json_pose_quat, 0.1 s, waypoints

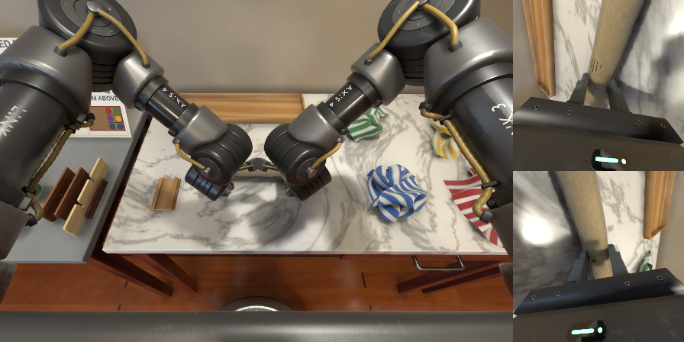R 508 -94 866, 64 0 -77, 77 -1 64, 34. L 510 89 866, 64 0 -77, -77 0 -64, 35. Base. Head 0 54. Camera 123 0 1397, 58 0 -81, 0 -100 0
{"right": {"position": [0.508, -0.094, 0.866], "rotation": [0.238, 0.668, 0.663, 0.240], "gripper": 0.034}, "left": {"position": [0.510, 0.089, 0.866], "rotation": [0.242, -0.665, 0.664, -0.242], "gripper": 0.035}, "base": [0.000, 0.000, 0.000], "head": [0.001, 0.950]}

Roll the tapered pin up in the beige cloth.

{"right": {"position": [0.495, -0.094, 0.854], "gripper": 0.029}, "left": {"position": [0.496, 0.088, 0.854], "rotation": [0.241, -0.664, 0.665, -0.240], "gripper": 0.028}, "base": [0.000, 0.000, -0.001], "head": [0.004, 0.950]}
